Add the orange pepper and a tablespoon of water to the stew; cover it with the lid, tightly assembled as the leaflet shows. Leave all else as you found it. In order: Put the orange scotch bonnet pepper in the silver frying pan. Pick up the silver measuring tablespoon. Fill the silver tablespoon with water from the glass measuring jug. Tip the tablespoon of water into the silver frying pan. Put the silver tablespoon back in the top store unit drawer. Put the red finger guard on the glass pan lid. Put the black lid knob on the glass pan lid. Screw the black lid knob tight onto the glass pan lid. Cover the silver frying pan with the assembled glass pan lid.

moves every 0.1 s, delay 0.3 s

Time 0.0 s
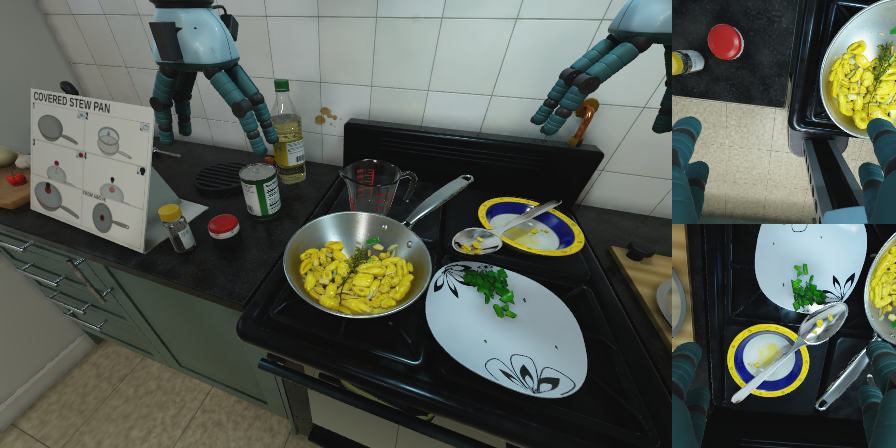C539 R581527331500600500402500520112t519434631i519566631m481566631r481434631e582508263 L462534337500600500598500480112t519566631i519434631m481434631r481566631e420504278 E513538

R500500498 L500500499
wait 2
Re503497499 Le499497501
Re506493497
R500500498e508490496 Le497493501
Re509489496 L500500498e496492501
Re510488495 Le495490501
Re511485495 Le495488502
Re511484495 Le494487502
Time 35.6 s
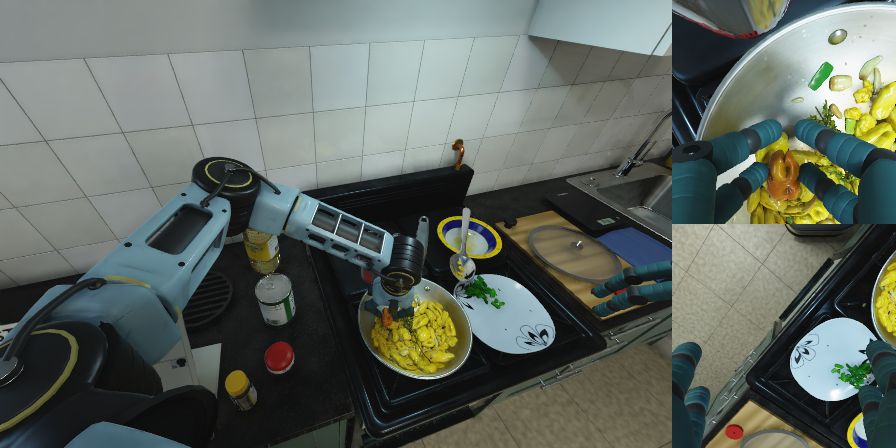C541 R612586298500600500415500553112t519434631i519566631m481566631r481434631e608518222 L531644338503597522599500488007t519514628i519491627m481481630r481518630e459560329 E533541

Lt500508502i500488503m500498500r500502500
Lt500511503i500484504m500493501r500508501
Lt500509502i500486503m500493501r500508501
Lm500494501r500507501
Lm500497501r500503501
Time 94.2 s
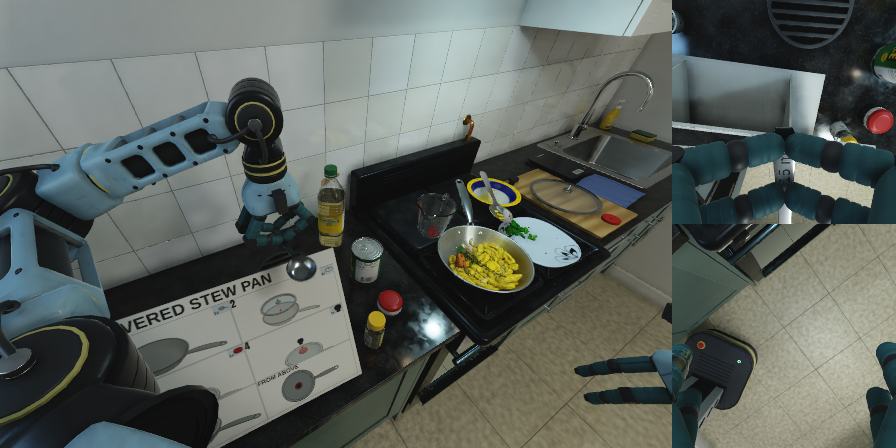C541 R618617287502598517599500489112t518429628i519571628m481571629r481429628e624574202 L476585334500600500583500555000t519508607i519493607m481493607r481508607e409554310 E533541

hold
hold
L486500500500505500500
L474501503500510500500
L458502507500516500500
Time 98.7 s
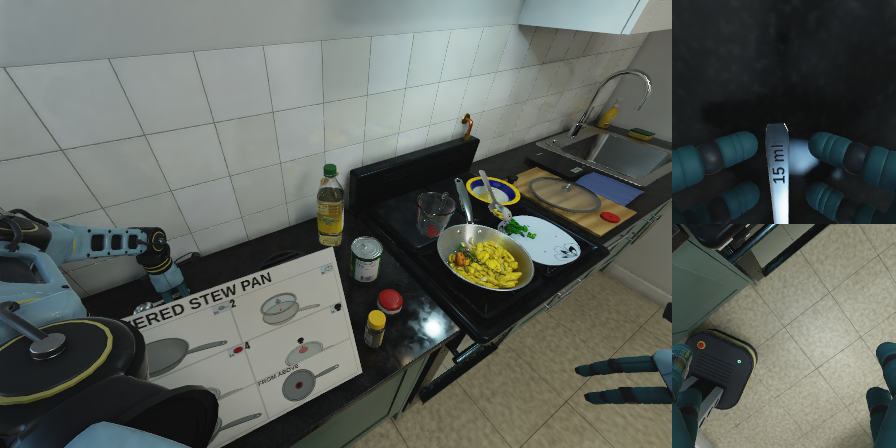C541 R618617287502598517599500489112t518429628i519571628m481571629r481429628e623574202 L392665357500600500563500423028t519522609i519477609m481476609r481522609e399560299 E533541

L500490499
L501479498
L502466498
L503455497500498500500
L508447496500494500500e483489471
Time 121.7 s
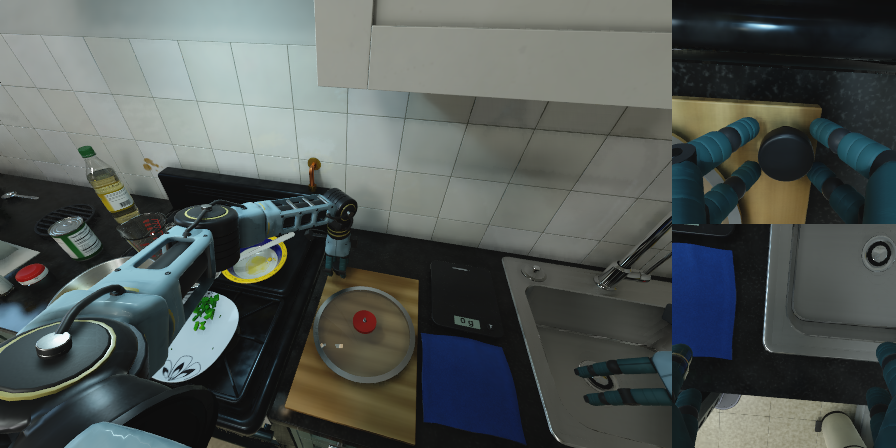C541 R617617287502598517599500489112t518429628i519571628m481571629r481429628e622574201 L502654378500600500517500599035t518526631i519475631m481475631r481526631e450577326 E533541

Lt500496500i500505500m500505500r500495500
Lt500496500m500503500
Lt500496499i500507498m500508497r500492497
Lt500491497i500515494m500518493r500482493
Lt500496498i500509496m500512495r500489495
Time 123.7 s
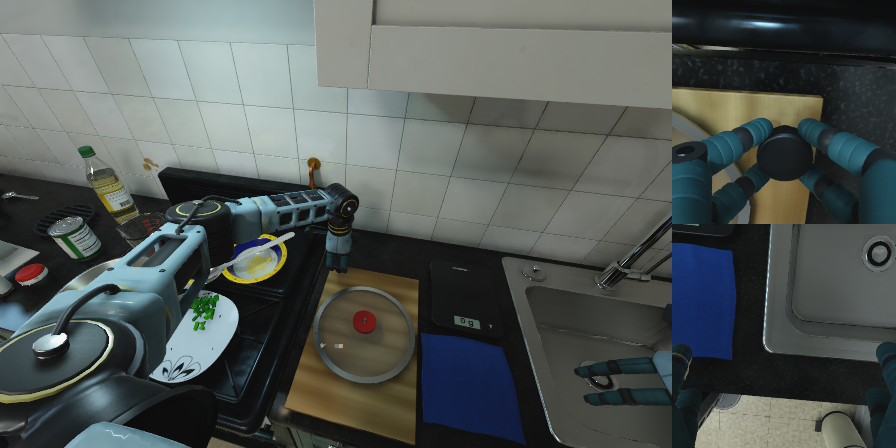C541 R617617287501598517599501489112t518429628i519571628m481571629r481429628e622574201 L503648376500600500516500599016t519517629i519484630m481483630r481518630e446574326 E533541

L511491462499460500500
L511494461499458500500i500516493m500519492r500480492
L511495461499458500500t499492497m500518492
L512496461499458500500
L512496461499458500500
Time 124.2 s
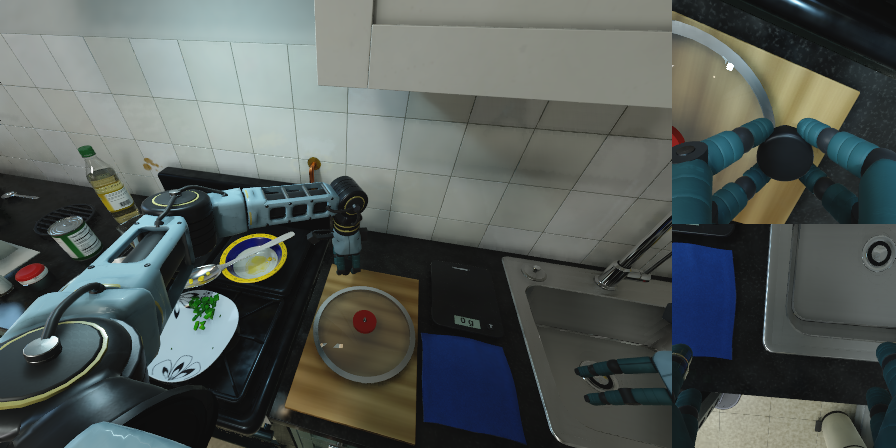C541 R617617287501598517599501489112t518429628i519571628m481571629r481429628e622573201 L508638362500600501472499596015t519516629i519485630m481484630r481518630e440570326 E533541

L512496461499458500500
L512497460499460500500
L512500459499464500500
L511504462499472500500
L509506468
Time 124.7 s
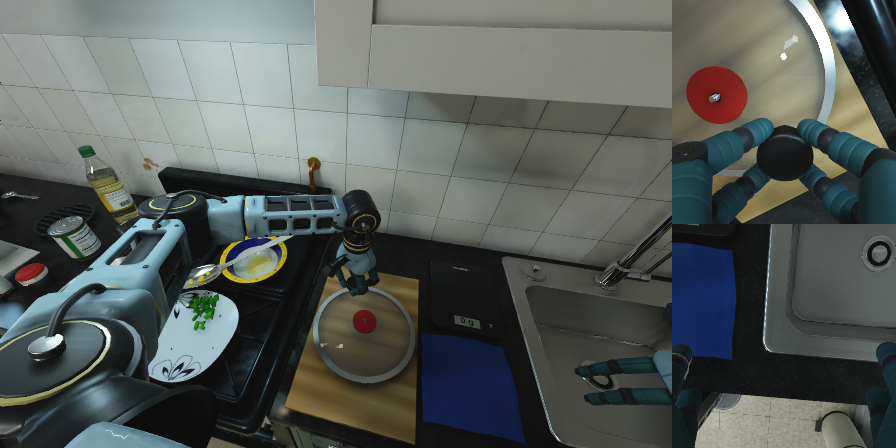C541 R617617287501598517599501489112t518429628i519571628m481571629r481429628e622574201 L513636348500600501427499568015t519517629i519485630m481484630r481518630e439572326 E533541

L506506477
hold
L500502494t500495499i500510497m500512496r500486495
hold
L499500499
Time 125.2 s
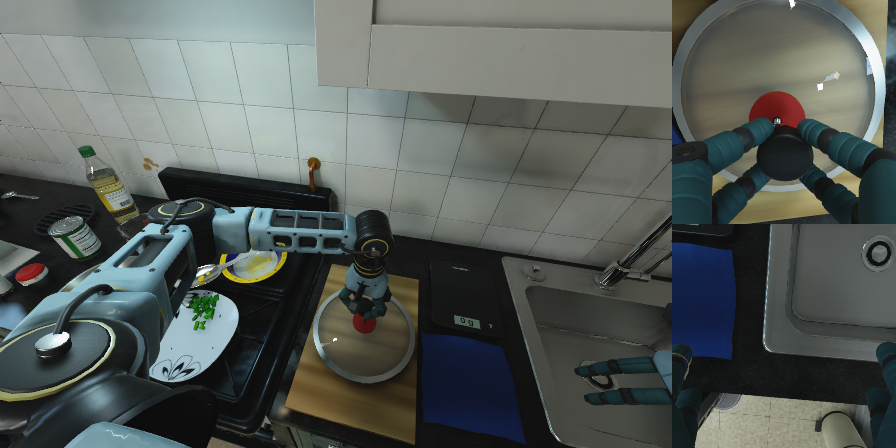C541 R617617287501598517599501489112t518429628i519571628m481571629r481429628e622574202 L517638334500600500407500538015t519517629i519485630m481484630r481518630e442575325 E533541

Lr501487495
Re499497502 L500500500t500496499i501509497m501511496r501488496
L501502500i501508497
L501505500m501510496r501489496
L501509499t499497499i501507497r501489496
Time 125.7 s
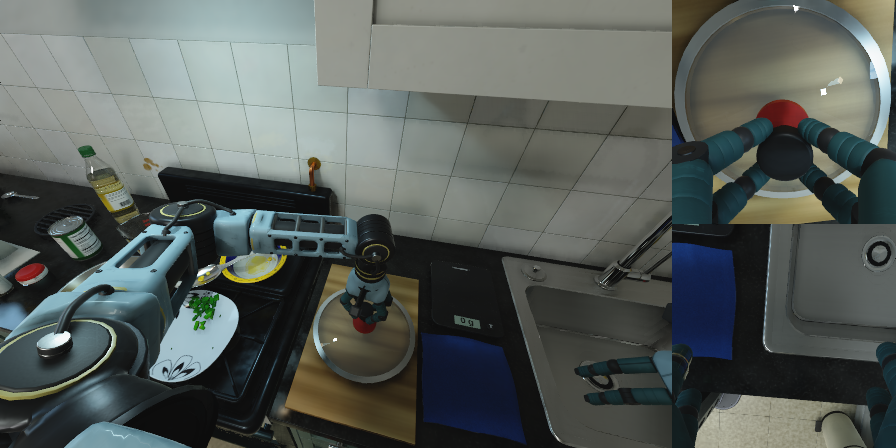C541 R617617287501598517599501489112t518429628i519571628m481571629r481429628e622574201 L518638333500600500407500538016t519517630i519484630m481483631r481518630e442575325 E533541

L500511499i501507497m501509497r501489496
L500511500i501507497m501509497r501490496
L499509500m501509497
Li501507497m501510496r501489496
L499503500t500495498i501509497m501511496r501487496
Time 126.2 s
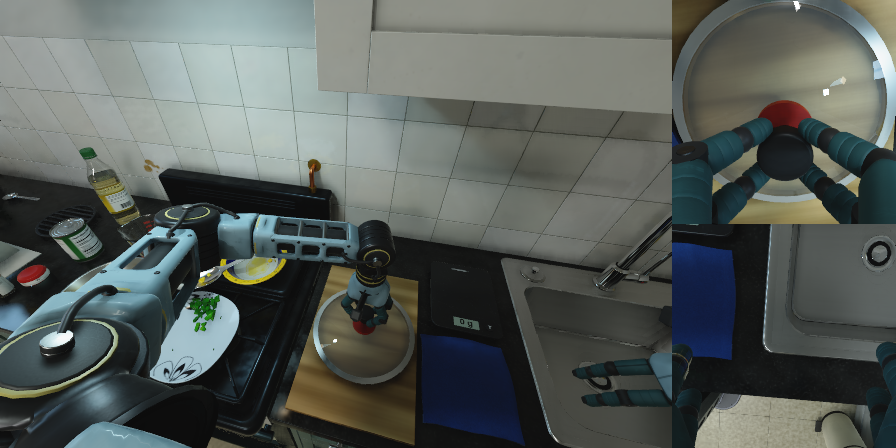C541 R617619287501598517599501489112t518429628i519571628m481571629r481429628e622574201 L518642333500600499408500538017t518517630i519484630m481483630r481518631e443577325 E533541

Lt500493497i501512495m501515494r501484494
Lt500491497i501515494m501517493r501481493
Lt500489496i501517492m501520491r501478491
Lt500488496i501519492m501521491r501477490
L499503500500512500500i501519492m501521491r501477490
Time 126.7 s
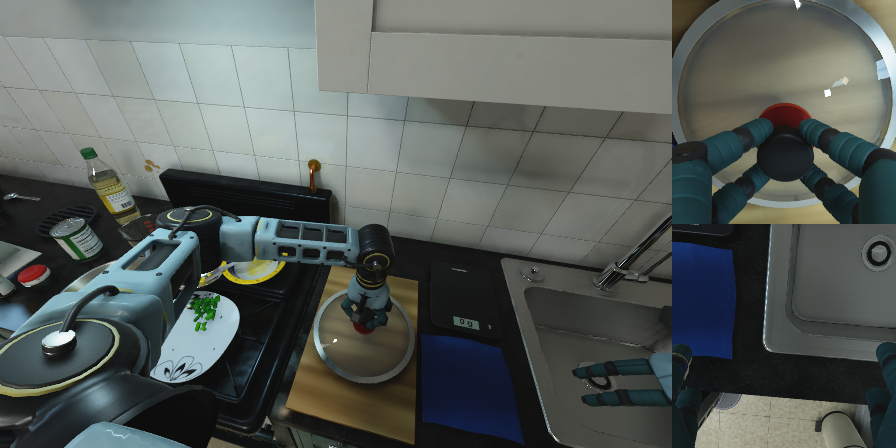C541 R617619287502598517599501489112t518429628i519571628m481571629r481429628e622574202 L518644334500600500408500538016t519517629i519485630m481484630r481518630e443577325 E533541

L499503500500535500500i501518492m501521491r501478490
L499504500500557500500t499490496i501518492m501520491r501478490
L499504500500570500500i501517493m501519492r501479491
L499504500500575500500
L500504500500577500500
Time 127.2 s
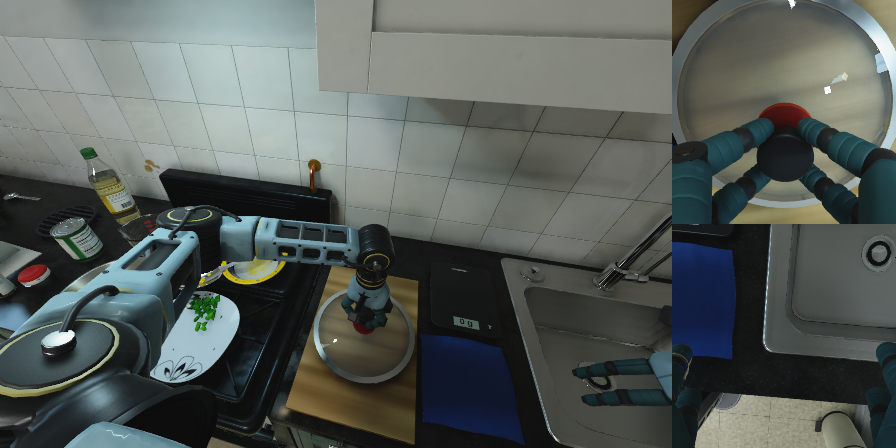C541 R617619287502598517599500489112t518429628i519571628m481571629r481429628e622574202 L518644334500600500413500550015t519516629i519485629m481484630r481518630e443577325 E533541

L500504500500577500500e503492503
L500504500500577500500
L500504500500577500500i501518492m501520491r501478490
L500504500500577500500
L500504499500577500500
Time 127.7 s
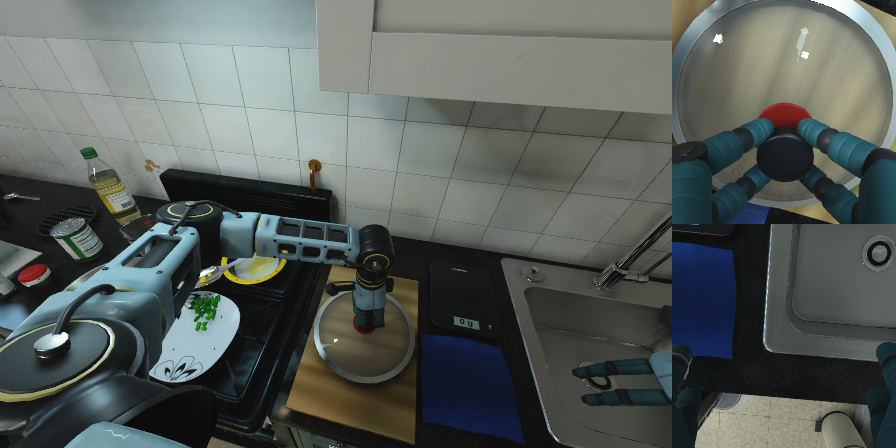C541 R618619287502598517599500489112t518429628i519571628m481571629r481429628e622574202 L519644334500600500498500600015t519516629i519485629m481484630r481518630e444575326 E533541

L500504499500577500500
L500504499500577500500
L500504499500577500500
L500504499500577500500i501519492m501521491r501478491e503493502
L500504499500577500500
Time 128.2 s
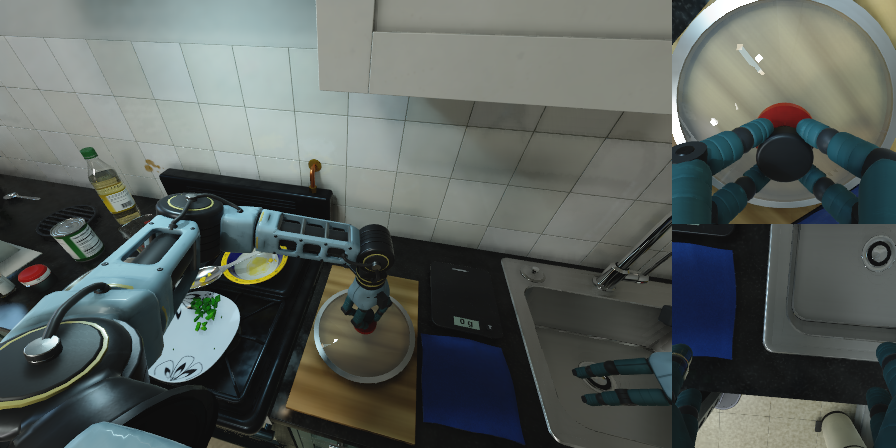C541 R618619287502598517599500489112t518429628i519571628m481571629r481429628e622574202 L518644334500600500587500549015t519516629i519485629m481484630r481517630e444572327 E533541

L500504498500577500500
L500504498499577500500
L500504498499577500500
L500504498499577500500
L500504498500577500500
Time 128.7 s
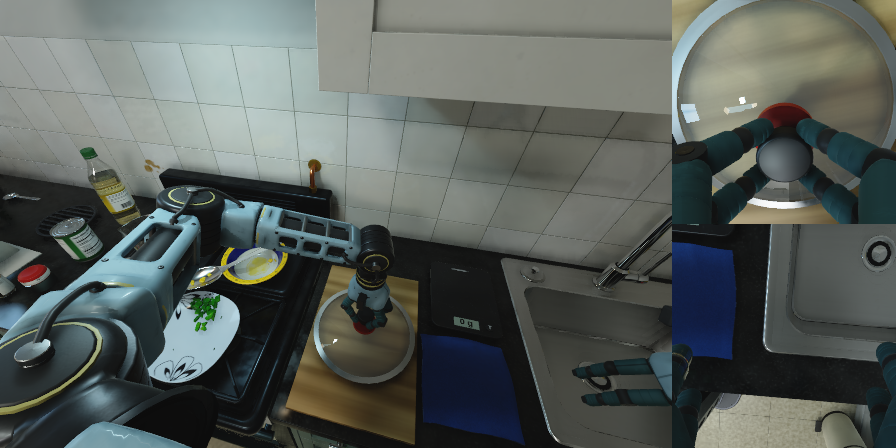C541 R617619287502598517599500489112t518429628i519571628m481571629r481429628e622574202 L518645334500600501584501446015t519516629i519485629m481484630r481517630e445569328 E533541

L499504498500577500500
L499504498500577500500e502495501
L499504499499577500500e505493502
L499504499499577500500e505493502
L499504499499577500500i501519492m501521491r501478491e504497501
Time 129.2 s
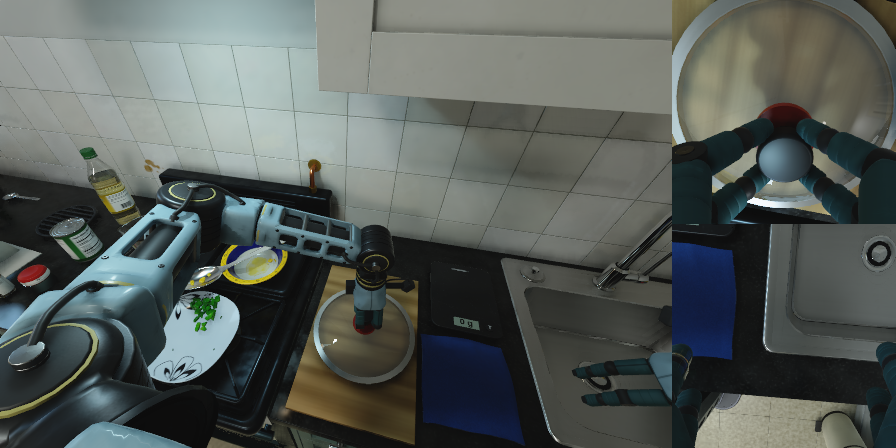C541 R617619287502598517599500489112t518429628i519571628m481571629r481429628e622574202 L518645334500600501491501400015t519516629i519485629m481484630r481517630e445568328 E533541

L499504499500564500500i501519492m501521491r501478491
L499504499500541500500i501518492m501521491r501478490
Li501518492m501521491r501478490
Li501519492m501521491r501477490
Li501519492m501521491r501477490
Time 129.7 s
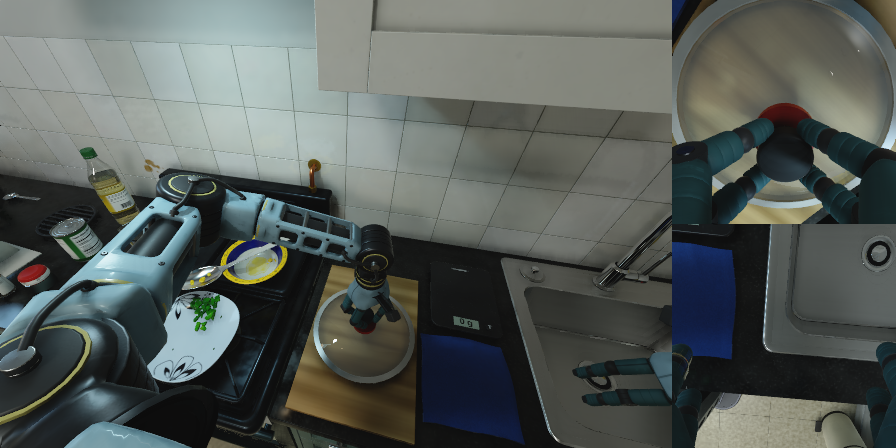C541 R617618287502598517599501489112t518429628i519571628m481571629r481429628e622574202 L518645334501600500409501459015t519516629i519485629m481484630r481518630e446565329 E533541

Li501519492m501521491r501477490
L499503499i501519492m501521491r501478490
L499500499i501519492m501521491r501478490
L499497499t500492497i501514494m501516493r501483493
L499496499t500497499i500505498m500506498r500494498
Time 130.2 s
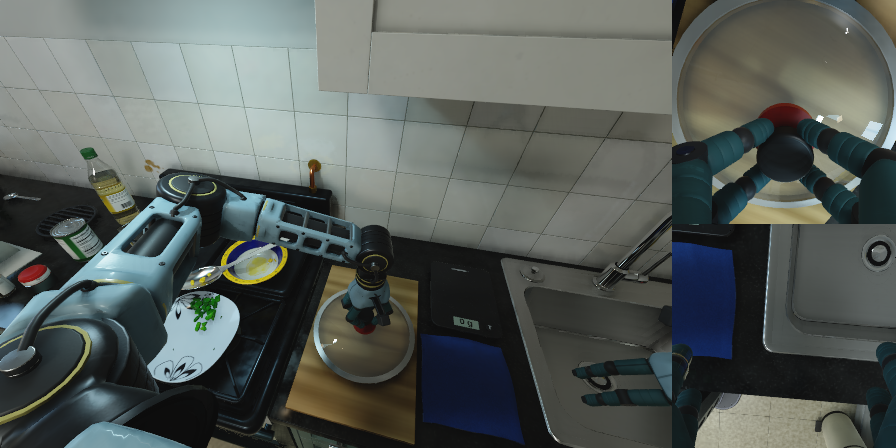C541 R617619287501598517599501489112t518429628i519571628m481571629r481429628e622574202 L518645334501600500403501475015t519516629i519485629m481484630r481518630e446565329 E533541

Lt500501500i500499500m500499500r500501500
Lt500503500i500497500m500497500r500503500
Lt500503500i500497500m500497500r500503500
hold
hold
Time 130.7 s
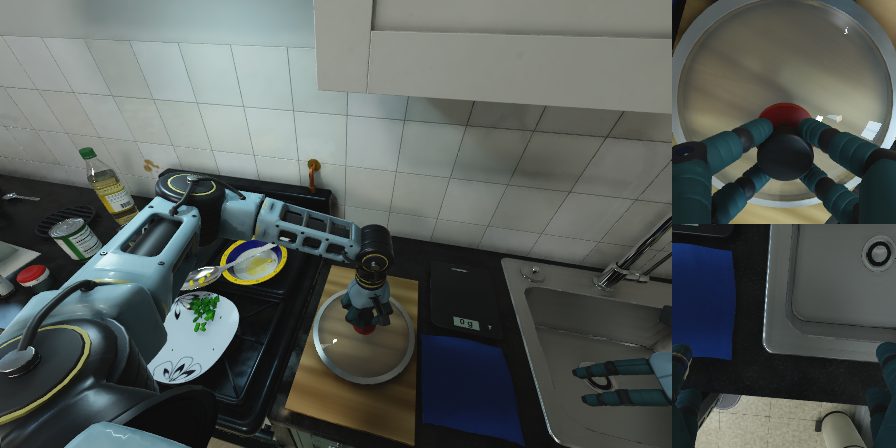C541 R617619287501598517599501489112t518429628i519571628m481571629r481429628e622574201 L518644333500600500403500475018t519518629i519484630m481483630r481519630e445564328 E533541

Lt500499500
Lt500499500
hold
Lt500502501i500497501m500497500r500501500
Lt500504501i500496501m500496500r500502500
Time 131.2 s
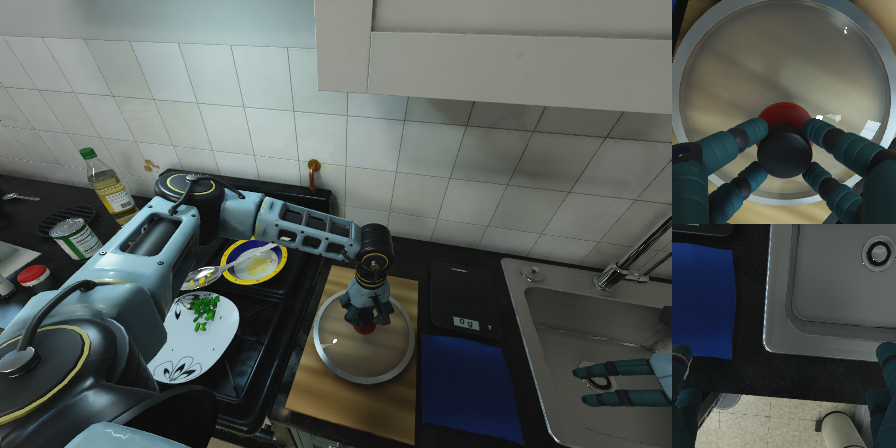C541 R617619287501598517599501489112t518429628i519571628m481571629r481429628e622574201 L518644333500600500403500475022t519520629i519481630m481480630r481522630e445564328 E533541

Lt500504501i500495501
Lt500503501m500497501r500502501
hold
L499500500500487500500
L499500499500463500500
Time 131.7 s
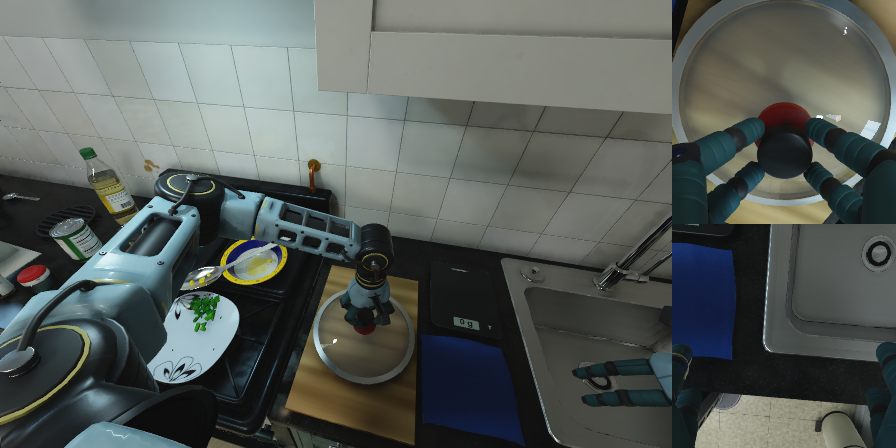C541 R617619287501598517599501489112t518429628i519571628m481571629r481429628e622574201 L518644333500600500403500475028t519523630i519478630m481477630r481523630e445564328 E533541

L499500499500442500500
L499500499500429500500
L499500500500425500500
L499499500500423500500e502502500
L499500499500423500500
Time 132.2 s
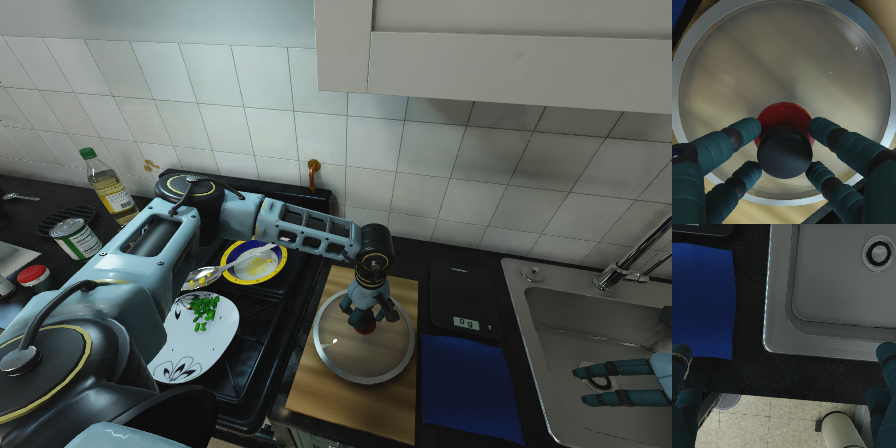C541 R617619287501598517599501489112t518429628i519571628m481571629r481429628e622574201 L518644333500600500416500446032t519524631i519476631m481475631r481524631e445565328 E533541

L499499499500423500500
L499499499500423500500
L499499499500423500500
L499500499500423500500
L499500499500423500500
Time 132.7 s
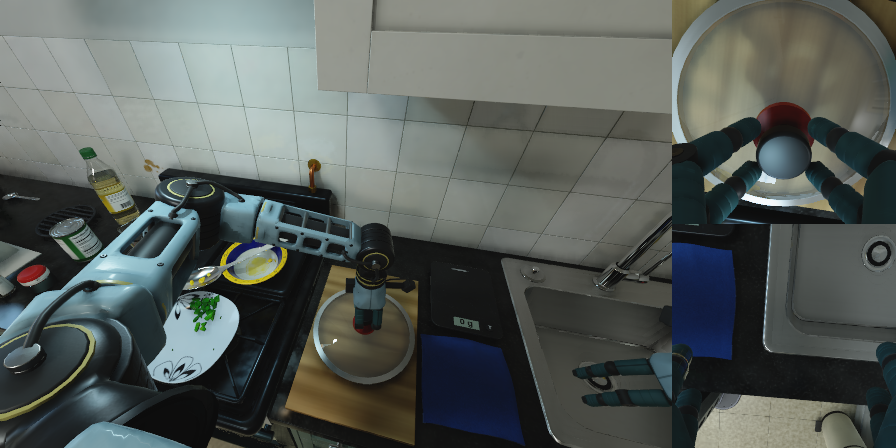C541 R617619287501598517599501489112t518429628i519571628m481571629r481429628e622574201 L518644333500600500519500402032t519524631i519476631m481475631r481524631e445567328 E533541

L499500499501422500500
L499500499501422500500
L499500499500423500500e501504499
L499499499500423500500
L499499499500423500500
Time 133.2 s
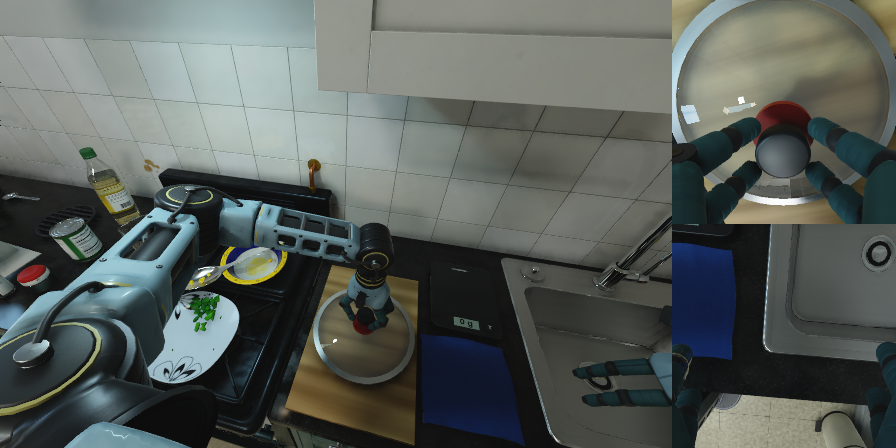C541 R617619287501598517599501489112t518429628i519571628m481571629r481429628e622574201 L518644333500600500596500473032t519524631i519476631m481475631r481524631e444570327 E533541

L499499499500423500500
L499500499500423500500
L499500499500423500500
L499500500500422500500e502505499
L500500499500422500500
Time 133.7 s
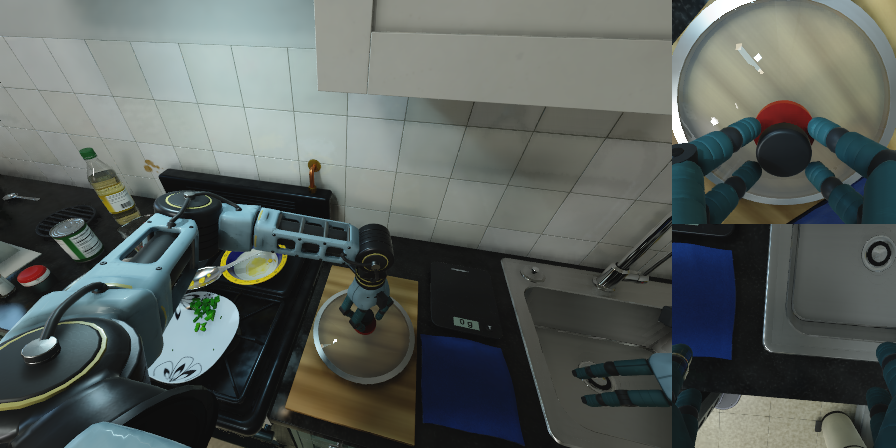C541 R617619287501598517599501489112t518429628i519571628m481571629r481429628e622574201 L518644333500600500575499566032t519524631i519476631m481475631r481524631e443572327 E533541

L500499499500423500500
L499500499499423500500
L499500499499423500500
L499500500500423500500
L499499500500436500500
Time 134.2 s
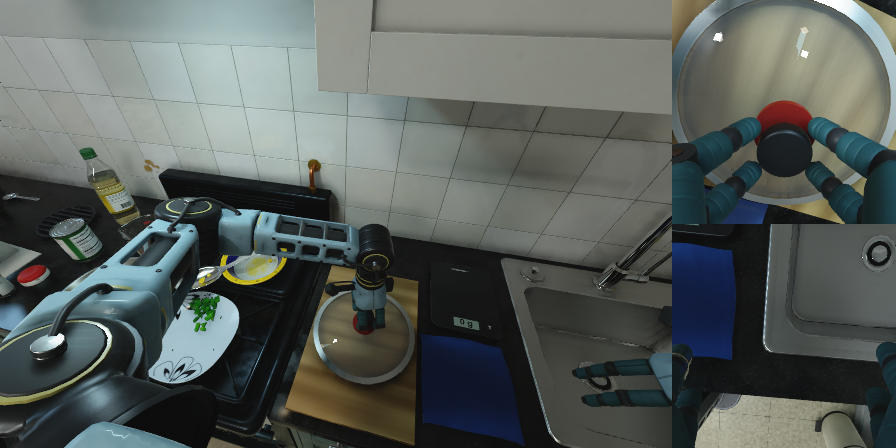C541 R617619287501598517599501489112t518429628i519571628m481571629r481429628e622574201 L518644333500600501475500597032t519524631i519476631m481475631r481524631e443574326 E533541

L499499499500459500500e501501500
Lt500496501i500504501m500505500r500494500
Lt500496501
Lt500495500i500504500m500506500r500494500
Li500503499m500504499r500496499
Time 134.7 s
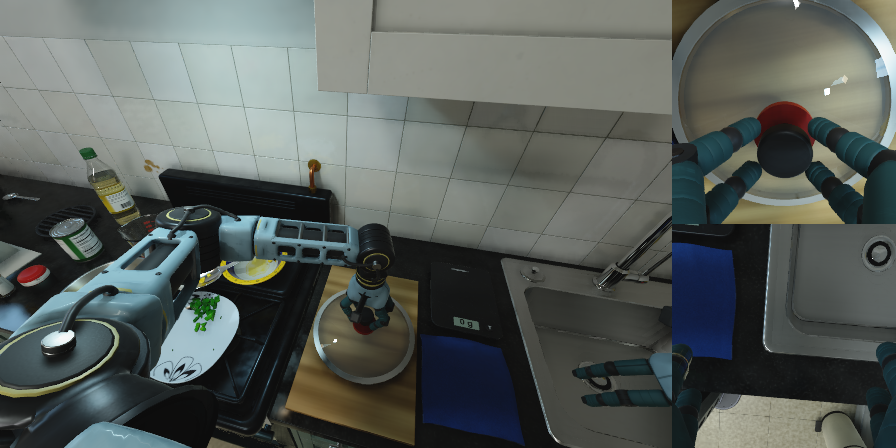C541 R617619287501598517599501489112t518429628i519571628m481571629r481429628e622574201 L518644333500600500406500535032t519524631i519476631m481475631r481524631e443577325 E533541

Lt500493497i500510496m500510496r500489496
Lt500493497i500511496m500511496r500488495
Lt500495498i500507498m500508497r500491497
Lt499495499i500507498m500509497r500490497
Lt499495498i500509497m500510496r500488496
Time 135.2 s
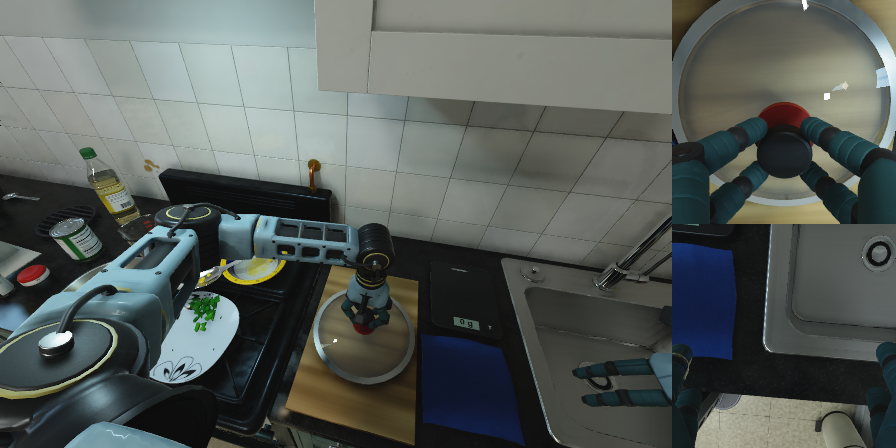C541 R617619287502598517599500489112t518429628i519571628m481571629r481429628e622574201 L518644333500600500405500530020t519518631i519482630m481482631r481519631e443576325 E533541

hold
Li500508497m500510497r500489496
hold
Lt500494498i500509497
Lm500511496r500488495
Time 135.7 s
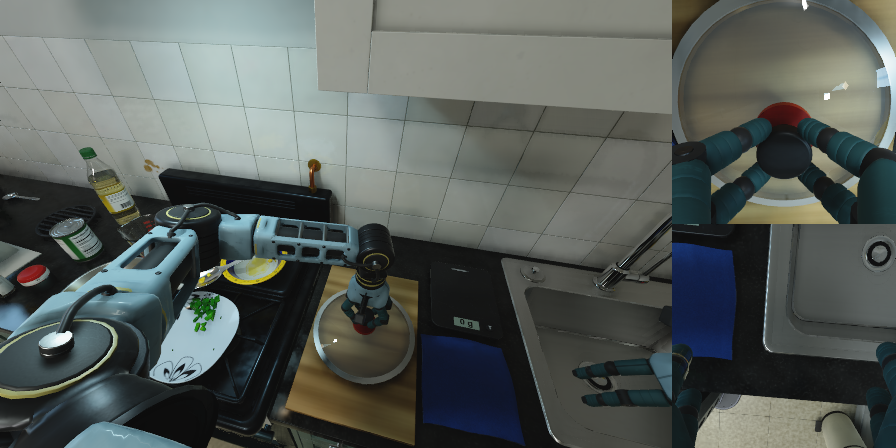C541 R617619287502598517599500489112t518429628i519571628m481571629r481429628e622574201 L518644333500600500405500530017t519517630i519484630m481483630r481518631e443576325 E533541

hold
hold
Lm500510496r500488496
hold
hold
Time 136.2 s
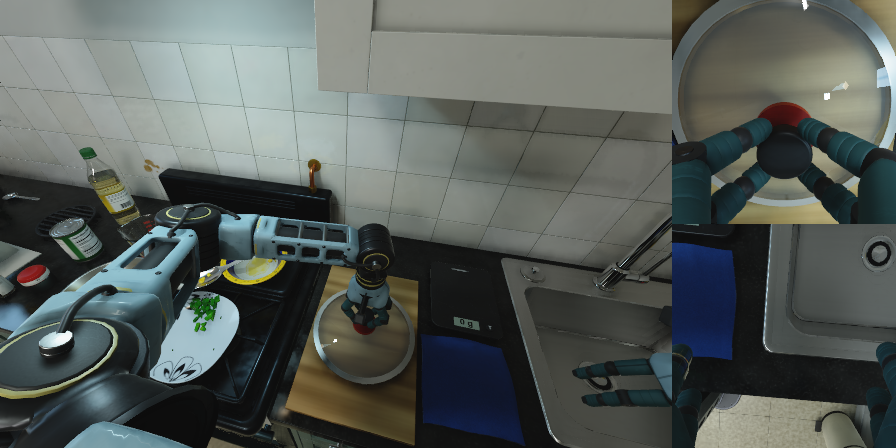C541 R617619287502598517599500489112t518429628i519571628m481571629r481429628e622574201 L518644333500600500405500530017t519517630i519484630m481483630r481518630e443576325 E533541

L500500499500524500500
L500501499500549500500
L500502499500568500500
L500503499500575500500t500493498i500511497m500512496r500485495
L500503499500577500500t500492497i500513495m500514494r500483493
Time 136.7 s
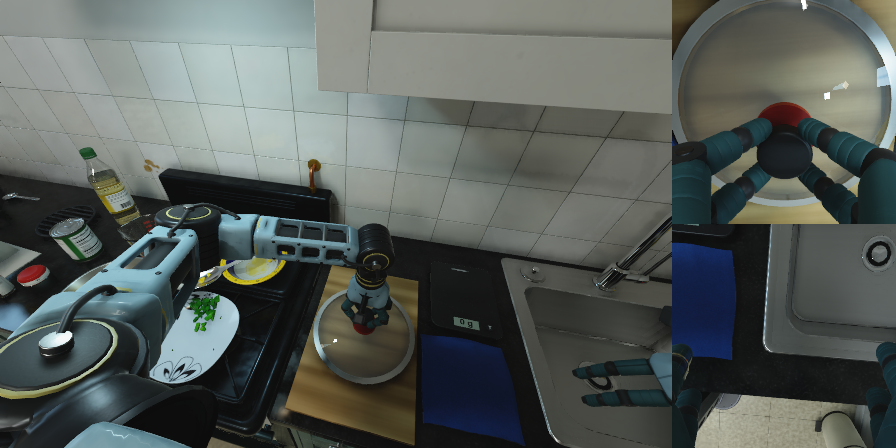C541 R617619287502598517599500489112t518429628i519571628m481571629r481429628e622574201 L518644333500600500406500535017t519517630i519484630m481483630r481518630e443576325 E533541

L500503499500578500500t500490496i500514494m500516493r500481492
L500503499500578500500t499491497m500515494r500482493e502492503
L500502499500578500500
L500502499500577500500t499491497i500515494m500516494r500481492
L500502499500577500500
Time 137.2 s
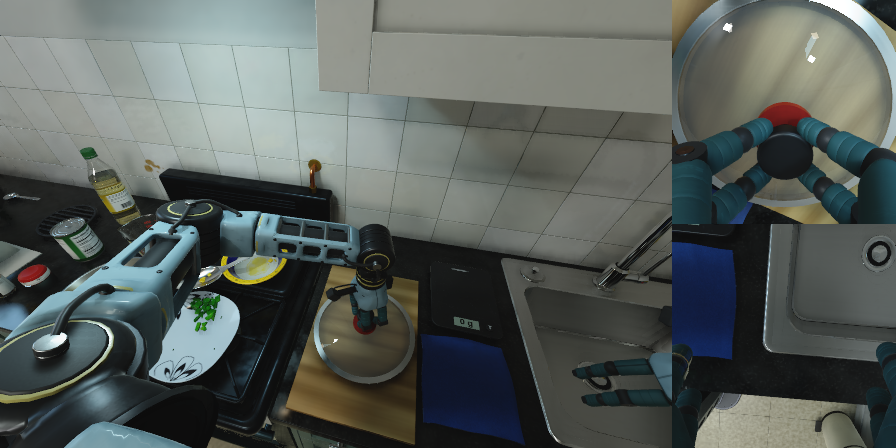C541 R617619287502598517599500489112t518429628i519571628m481571629r481429628e622574202 L519644334500600500481500598015t519516629i519485629m481484629r481517630e444574326 E533541

L500502499500577500500
L500502499500578499500
L500502498500578499500
L500502498500578500500e503493502
L500502498500578500500
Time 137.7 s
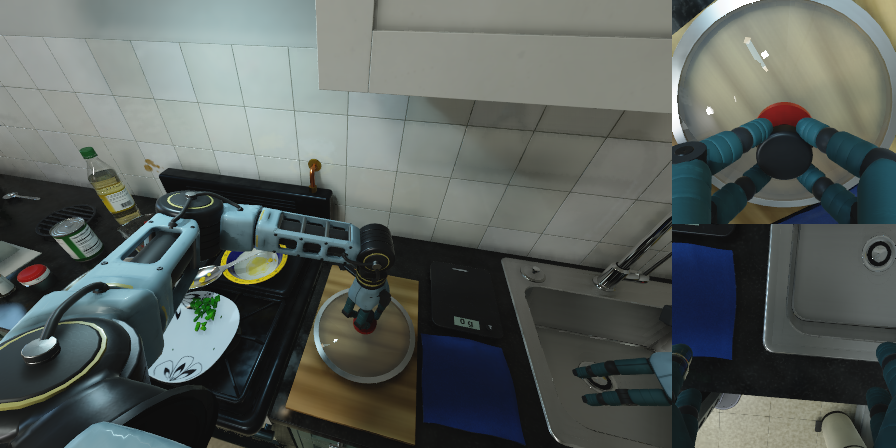C541 R617618287502598517599500489112t518429628i519571628m481571629r481429628e622574202 L518644334500600500579500562015t519516629i519484629m481484630r481517630e444571327 E533541

L500502498500578500500r500483493
L500502498500578500500
L500502498500577500500
L500502498500577500500
L500502498499577500500t499492498i500514495m500515494
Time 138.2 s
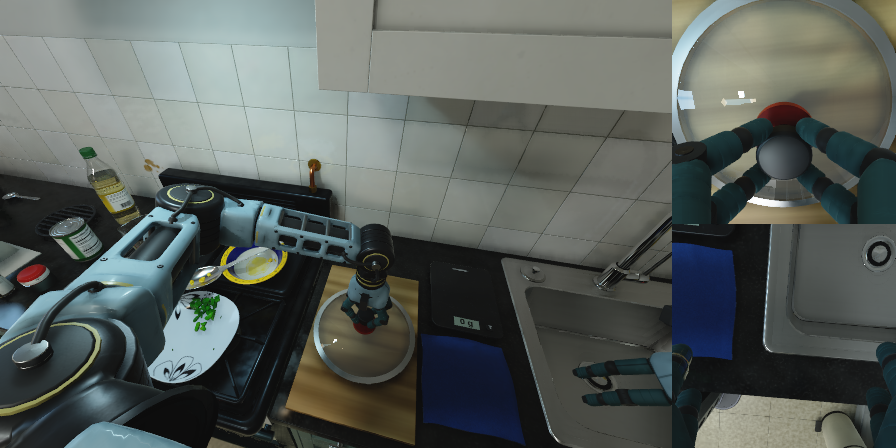C541 R617618287502598517599500489112t518429628i519571628m481571629r481429628e622574202 L518644334500600500590500457015t519516629i519484629m481484630r481517630e445569328 E533541

L500502498499578500500e502495501
L500502498499578500500
L500502498500578500500t500493498i500513495r500484494
L499502498500578500500t500494498i500512496m500513495r500486495
L499502499500578500500i500511496m500512495
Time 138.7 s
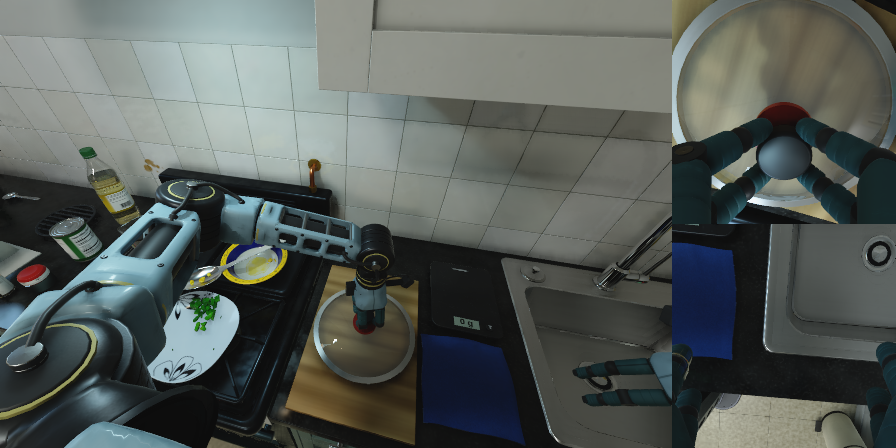C541 R617618287502598517599500489112t518429628i519571628m481571629r481429628e622574202 L518644334500600500502500400015t519516630i519484630m481483630r481517630e445567328 E533541

L500502499500574500500t499495498m500512496r500487495e503495501
L500502499500553500500i500510496m500511496
L500502499500529500500r500488495
Lt500494498i500511496m500512496r500486495
Lt500492498i500512496m500514495r500484494
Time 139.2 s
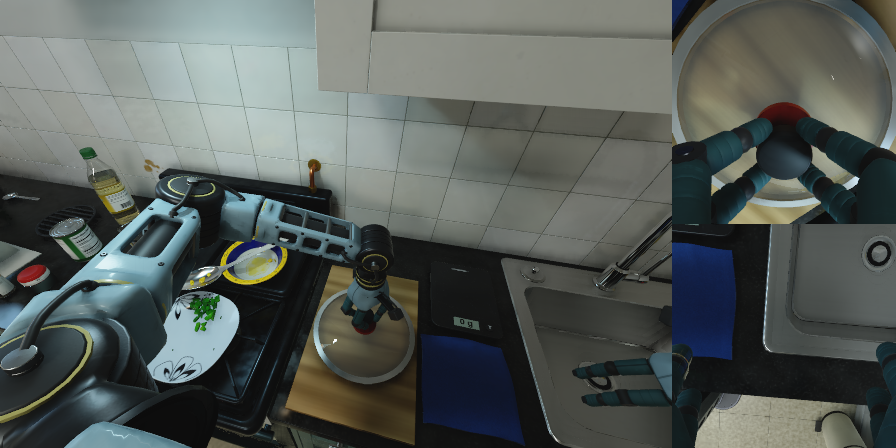C541 R617619287502598517599500489112t518429628i519571628m481571629r481429628e622574202 L518644334501600500408501461016t519516630i519484630m481484630r481517630e446565328 E533541

Lt500492497i500513495m500515494r500483493
hold
L499501498m500514494
L499499498t499493498m500513495r500484494
L499497499t500496499i500506498m500507498r500492497
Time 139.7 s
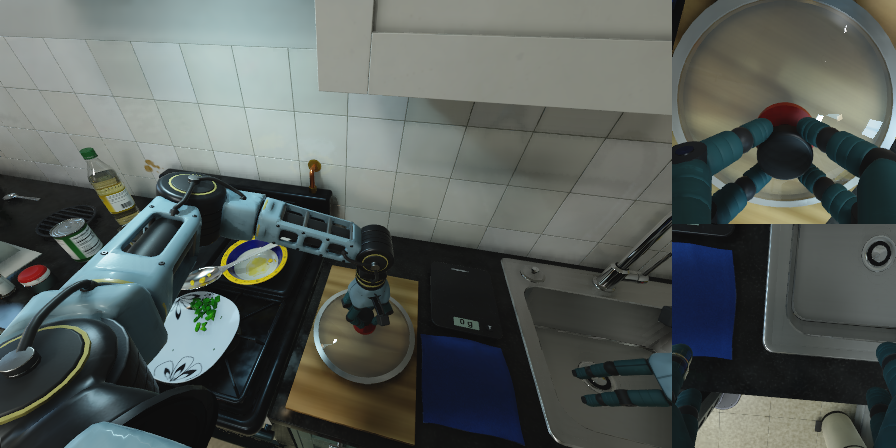C541 R617619287502598517599500489112t518429628i519571628m481571629r481429628e622574202 L518644334500600500403501477015t519516630i519485629m481484630r481517630e446564329 E533541

Lt500501500i500501500m500501500r500501500
Lt500502500i500498500m500498500r500502500
Lt500504500i500496500m500496500r500504500
hold
hold
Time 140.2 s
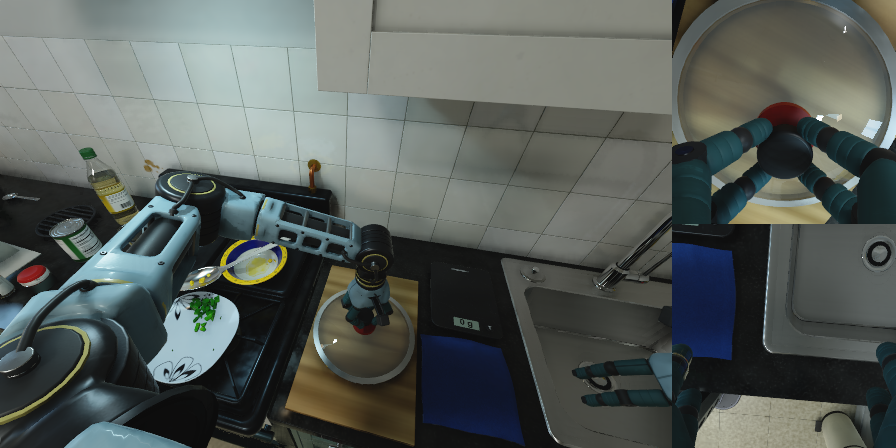C541 R617619287501598517599501489112t518429628i519571628m481571629r481429628e622574201 L518644333500600500403500476017t520517630i519484630m481483630r481518630e445564328 E533541

L499500499t500501500i500498500m500498500
Lt499502500i500497500m500497500r500502500
Lt499503501i500496501m500497501
Lm500497501r500502501
Lt500502501
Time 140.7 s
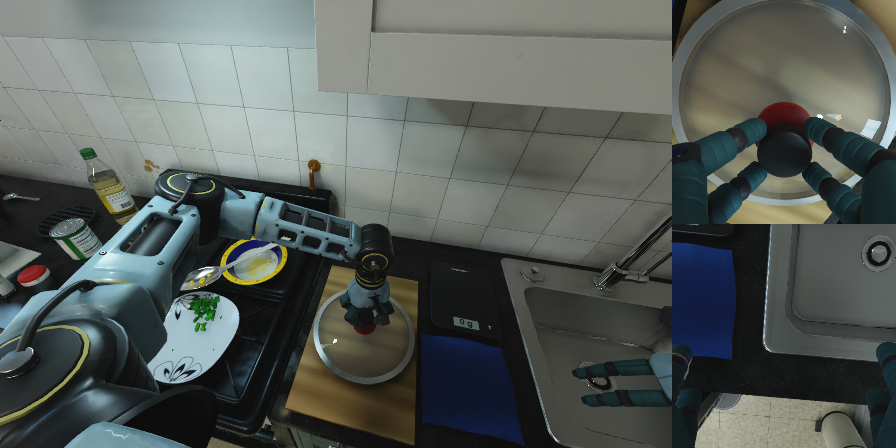C541 R617619287501598517599501489112t518429628i519571628m481571629r481429628e622574201 L518644333500600500403500476024t520521630i519480630m481479630r481522630e445564328 E533541

hold
hold
hold
hold
Li500499500
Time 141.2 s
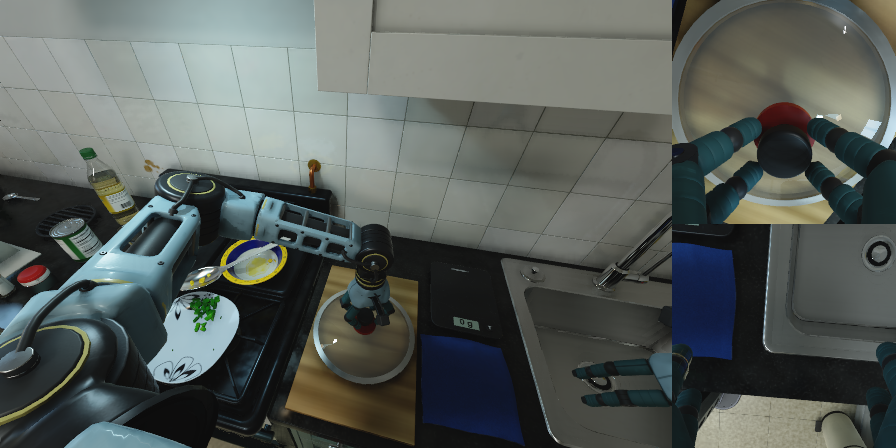C541 R617619287501598517599501489112t518429628i519571628m481571629r481429628e622574201 L518644333500600500403500476031t519524631i519476631m481476631r481524631e445564328 E533541

L499500499
hold
hold
L499500500500476500500
L499500500500451500500
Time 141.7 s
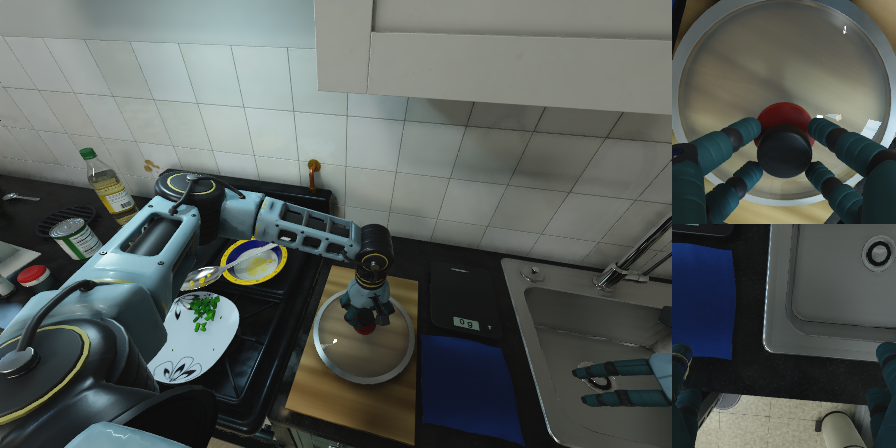C541 R617619287501598517599501489112t518429628i519571628m481571629r481429628e622574201 L518644333500600500403500476032t519524631i519476631m481476631r481524631e445564328 E533541

L499500500500432500500
L499500499500425500500
L499499499500423500500e501502500
L499499499500423500500
L499499499500423500500
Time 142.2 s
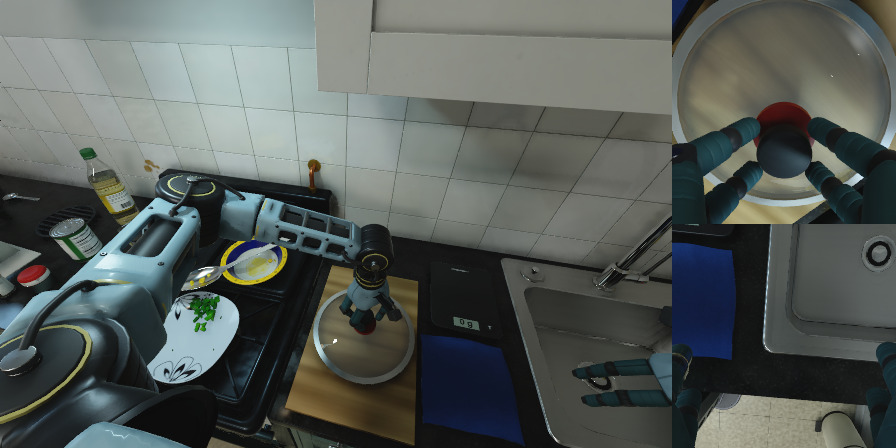C541 R617619287501598517599501489112t518429628i519571628m481571629r481429628e622574201 L518644333500600500421500439032t519524631i519476631m481476631r481524631e445565328 E533541

L499499499500423500500
L499500499500423500500
L499500499500423500500
L499500499500422500500
L499500499500422500500
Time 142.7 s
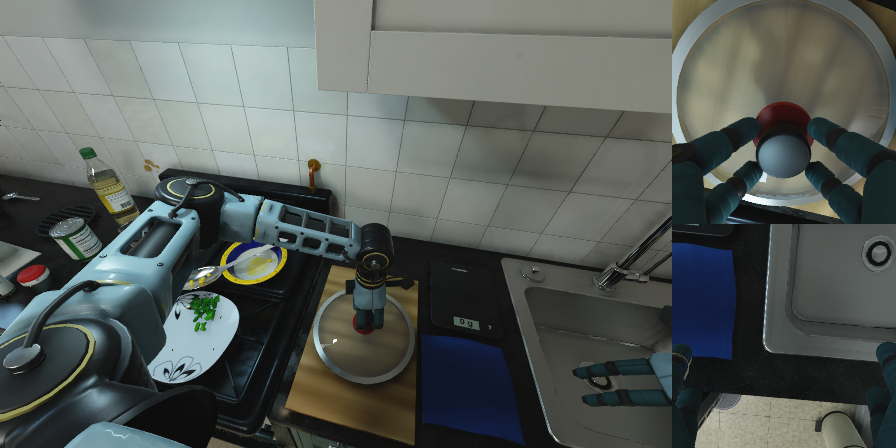C541 R617618287501598517599501489112t518429628i519571628m481571629r481429628e622574201 L518644333500600500518500402032t519524631i519476631m481476631r481524631e445566328 E533541

L499499499501422500500e500504499
L499499499501423500500
L499499499500423500500
L499500499500423500500
L499500500500423500500
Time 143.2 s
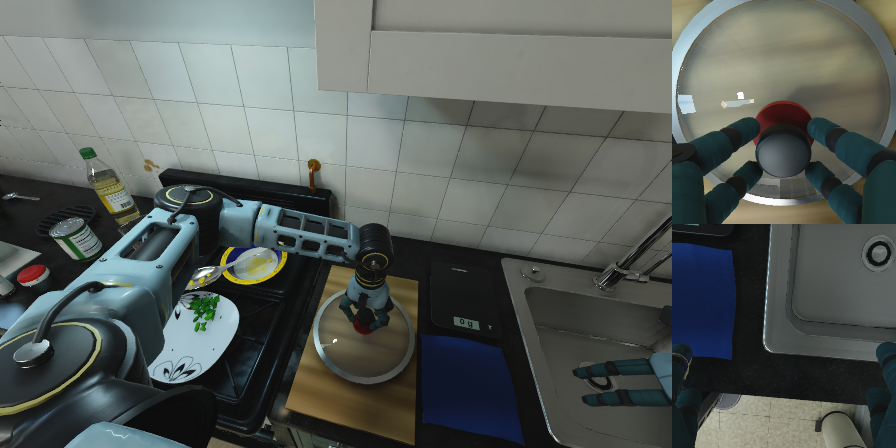C541 R617619287501598517599501489112t518429628i519571628m481571629r481429628e622574201 L518644333500600500596500473032t519524631i519476631m481476631r481524631e444569327 E533541

L499500500500423501500e501505499
L500500499500422500500
L500500499500422500500
L500499499500423500500
L499499499500423500500
